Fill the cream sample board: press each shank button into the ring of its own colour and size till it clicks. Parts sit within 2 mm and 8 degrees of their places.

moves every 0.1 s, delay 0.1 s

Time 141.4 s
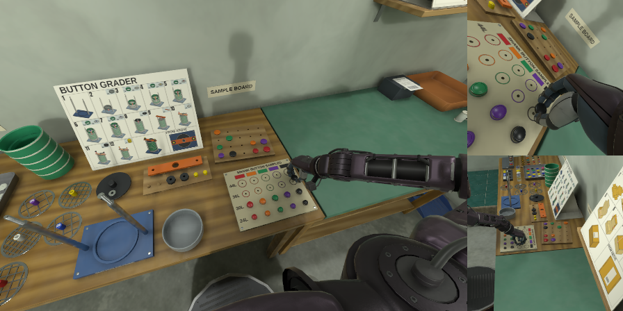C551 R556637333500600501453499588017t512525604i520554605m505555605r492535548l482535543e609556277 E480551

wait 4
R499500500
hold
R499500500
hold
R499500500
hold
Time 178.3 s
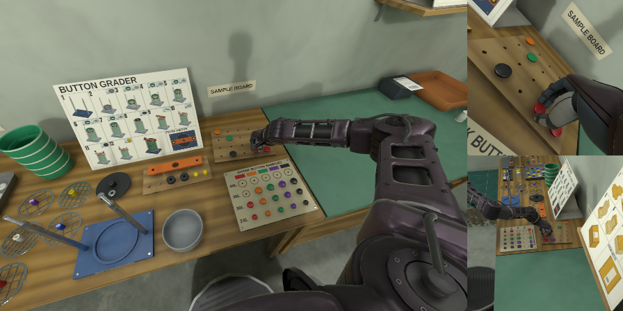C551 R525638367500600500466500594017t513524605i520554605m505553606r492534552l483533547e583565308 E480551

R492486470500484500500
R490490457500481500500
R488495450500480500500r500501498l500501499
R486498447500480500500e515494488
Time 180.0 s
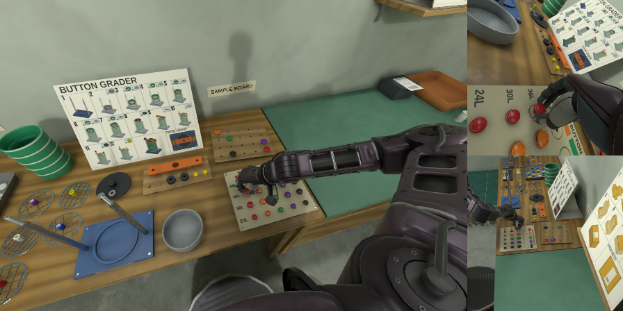C551 R513637321500600500413500549016t512524605i521553606m506553605r491535548l482535544e593564300 E480551

R499504500
R499505499
R499505499
R500505499
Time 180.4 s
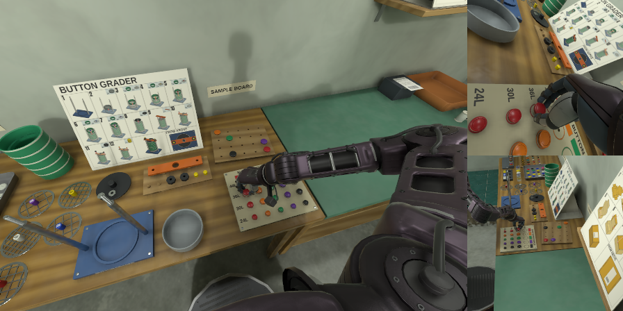C551 R513639321500600500413500549016t512524605i521553606m506553605r491535548l482535544e593565300 E480551

R500503500
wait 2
Rt501507498i499496499m499497499
Rt500502500i500499500m500499500
Rt500499500i500501500m500501500
Rt500497500i500503500m501503500
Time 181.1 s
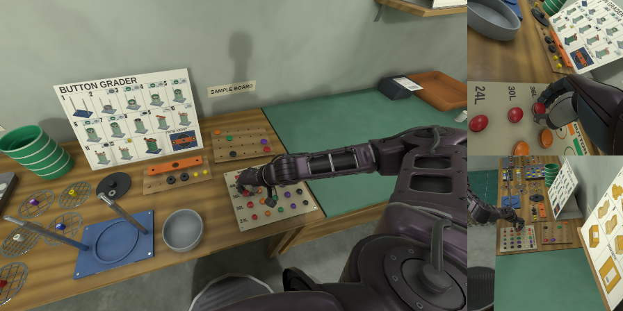C551 R513640322500600500413500549017t512523605i521554606m505554606r491535548l482535544e593566300 E480551

R499500499t500495500i500505500m500505500
Rt501490499i499510499m500510499r500499503l500500501
Rt501493500i499508500m500507500r500499504l501498503
Rt501496500i499505500r500499503
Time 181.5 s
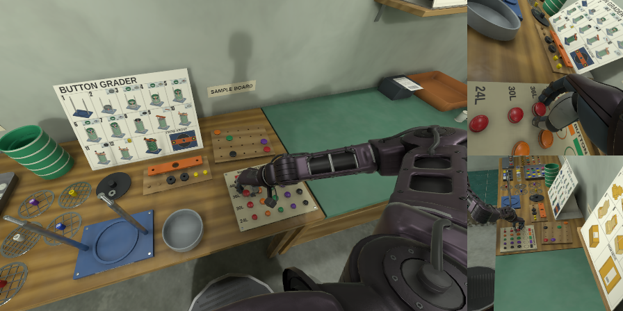C551 R513640321500600500413500549034t512515605i520562605m506562605r491534550l482534545e592566300 E480551

Ri500501500m500501500l500499502
Rt500501500r500500502l500500501
R499499500l500500501
R499495500l500500501
R498490500r500500502l500500501
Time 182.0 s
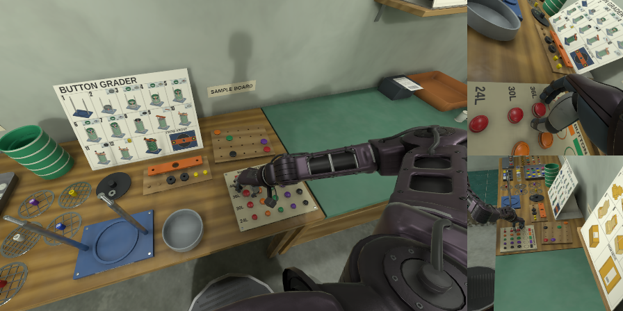C551 R513639322500600500413500549035t513515605i520563605m506563605r491534553l482533548e593565300 E480551

R491491505l500500501
R483495510l500500501
R483500510r500500501l500500501
R490504506l500500501
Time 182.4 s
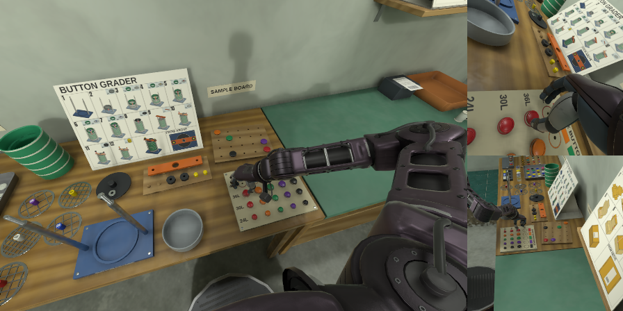C551 R509637324500600500413500549035t513515605i520563605m506563605r491534555l482533549e589565303 E480551

R497511503
R500515502l501500501
R501515502
R501513501t500503500
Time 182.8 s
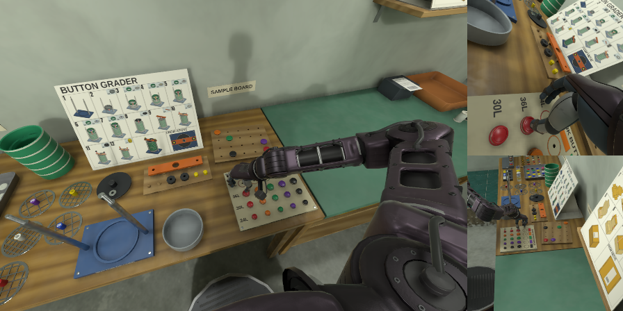C551 R507639327500600500413500549037t513513604i520563605m506563605r491534555l482533550e587566306 E480551

R501502500e502498499
R501492499t500504500
R500489499
Rt500501500
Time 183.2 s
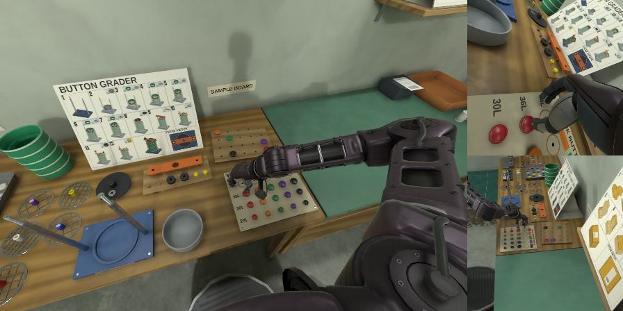C551 R508637325501600499413501549034t513516604i520563605m506563605r491534555l482533550e588564304 E480551

Rt500499500
hold
hold
R498497510500504500500
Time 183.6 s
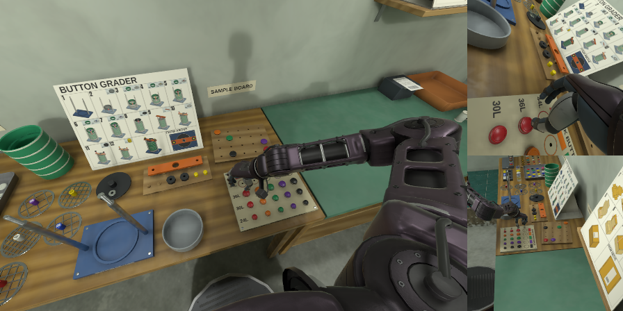C551 R508636325500600500413500549035t513516604i520563605m506563605r491534555l482533550e589564304 E480551

R496494522500509500500
R493493536500515500500
R492495545500519500500
R491497550501520500500
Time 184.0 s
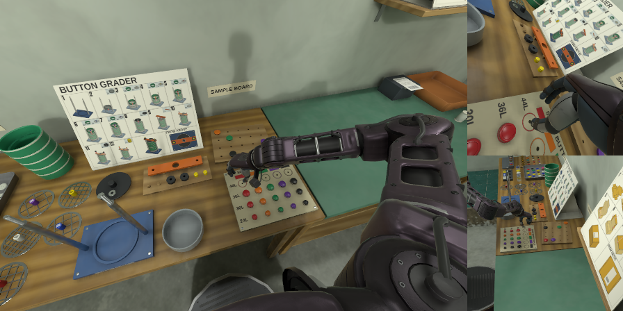C551 R506634335500600500420500561035t513516604i520563605m506563605r491534555l482533550e586564306 E480551

R492498551501521500500e476501516
R492501551501521500500
R492503548501520500500
R493507536500515500500
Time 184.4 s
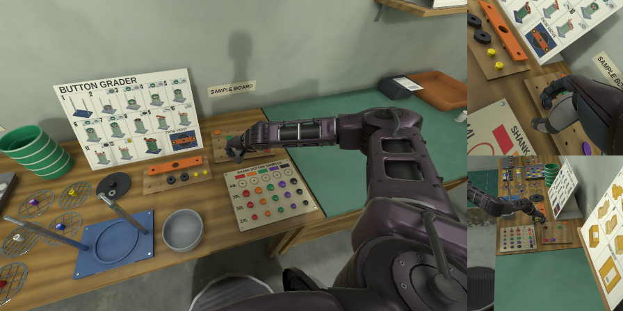C551 R503634357500600500443500582035t513516604i520563605m506563605r491534555l482533550e575565313 E480551

R496508522500510499500
R498506510
hold
R500500499501500500500
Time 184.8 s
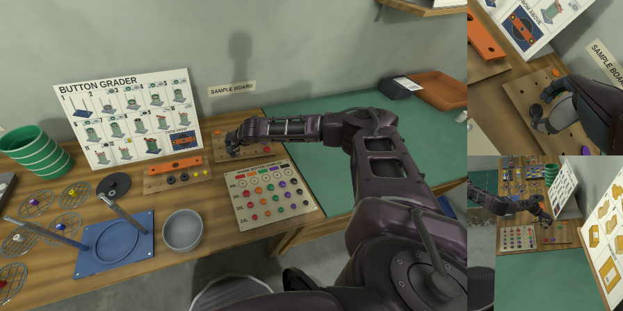C551 R502636363500600499450501587035t513516604i520563605m506563605r491534555l482533550e570567315 E480551

hold
hold
R500507500t500505500i500495500m500495500
R500513500
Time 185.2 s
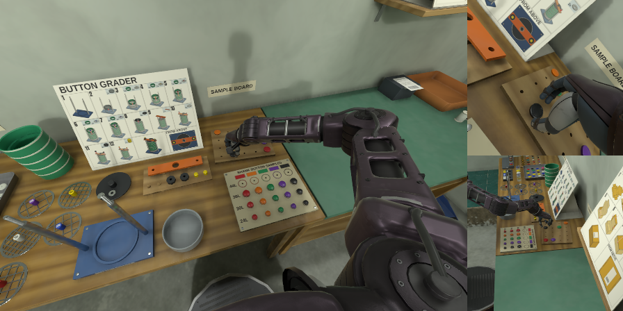C551 R502637363500600500450500587033t513516604i520563605m506563605r491534555l482533550e570568315 E480551

R500512500i500494500
Rt500504500i500494500m500495500
Rt500504500i500495500m500495500
Rt500499500i500494500
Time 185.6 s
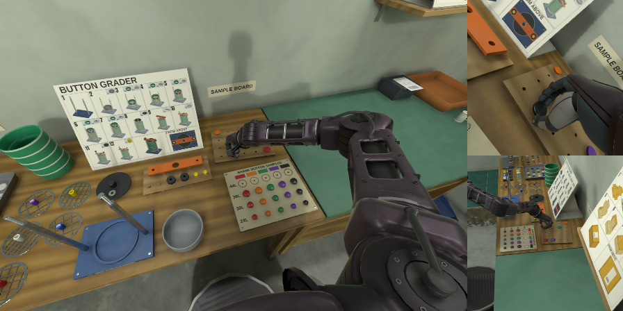C551 R502640364500600500450500587024t513520605i520557606m506557605r491534555l482533550e570569315 E480551

Rt500503499i499497499m500499499
Rt500508498i499496499m499498499r500500498l500500498
Rt501510498
R500498498m500497499r500500497
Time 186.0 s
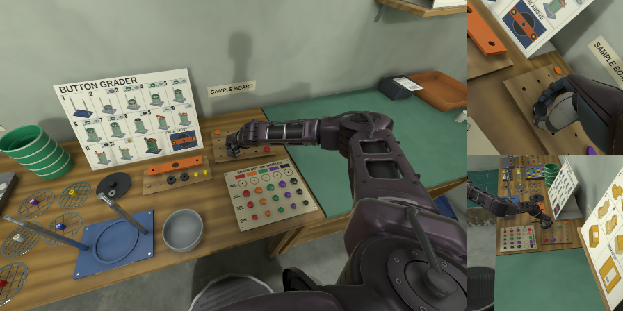C551 R502640364500600500450500587023t512521604i520556606m505556605r491534555l482533549e570569315 E480551

R500493498i499496499l500500498
R503487498i499495499r500500498
R509484495500501500500r500500498l501500498
R520485491500502500500
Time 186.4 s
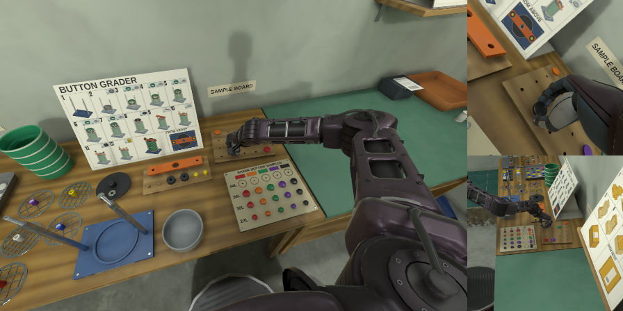C551 R504636363500600500450500587022t513521604i520556606m506556605r492534552l482533547e572567314 E480551

R533488486500503500500r500500498l500501498
R542492482500503500500
R545496480500503500500
R545498480500503500500r500501499l500501499e537489473
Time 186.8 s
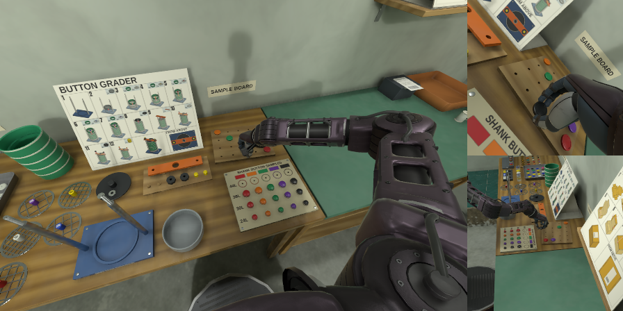C551 R516633358500600500453500588022t513521604i520556606m506556605r492534550l482534545e581565309 E480551

R545499481500504500500
R545500481500504500500
R546500481500503499500
R545502481499503499500r500501499
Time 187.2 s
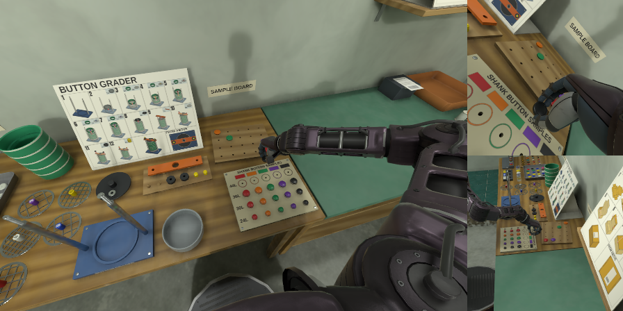C551 R534633351500600501458499591022t513521604i520556606m506556605r492535549l482535544e595561298 E480551

R545507481499503500500
R538510484500503500500
R527511489500502500500
R514508494
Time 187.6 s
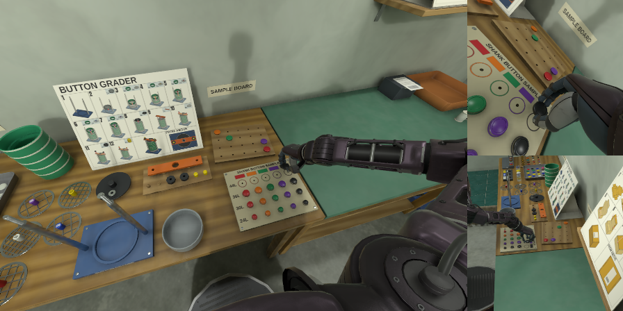C551 R551636344500600500462500592022t513521604i520556606m506556605r492535548l482535544e605558285 E480551

hold
hold
hold
R499502499
R498503499
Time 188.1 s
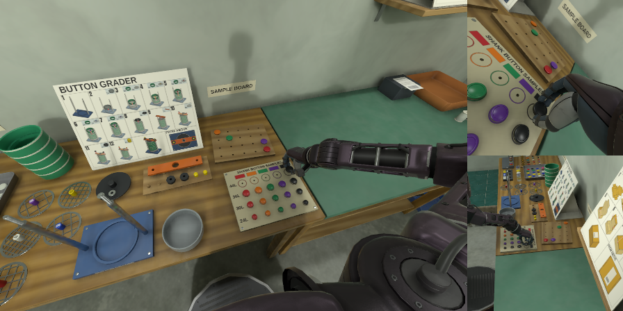C551 R553637343500600500462500592022t513521604i520556606m506556605r492535548l482535544e606558284 E480551

R498505499
R499505500
R499505500
R499505500
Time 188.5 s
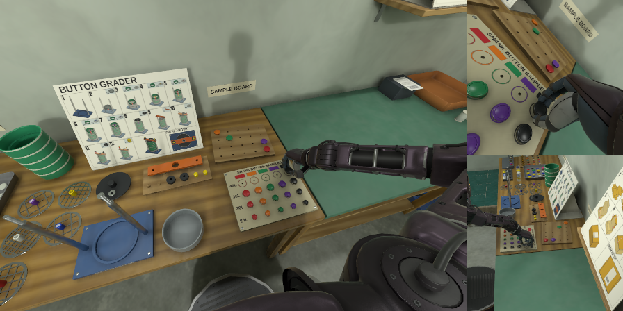C551 R553639343500600500462500592022t513521604i520556606m506556605r492535548l482535544e605559285 E480551

hold
hold
hold
Rt500504499i500498499m500498499
Rt500499500i500499500m500499500
